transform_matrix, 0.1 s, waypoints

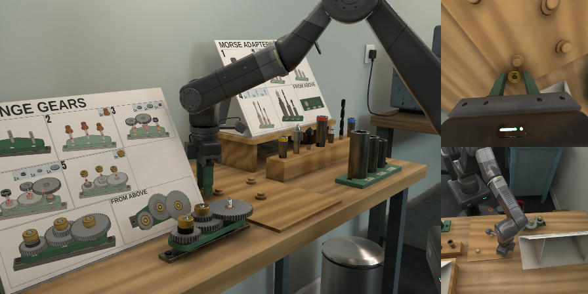R 677 -64 17, 0 0 -100, -57 82 0, 38. Camera 374 917 365, 25 -94 -23, -97 -26 0
matrix: -0.823 -0.567 -0.002 0.677 -0.567 0.823 0.002 -0.064 0.001 0.003 -1.000 0.017; gripper: 0.038

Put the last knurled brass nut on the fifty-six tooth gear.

matrix: -0.827 -0.562 -0.002 0.677 -0.562 0.827 0.001 -0.064 0.001 0.002 -1.000 0.015; gripper: 0.014
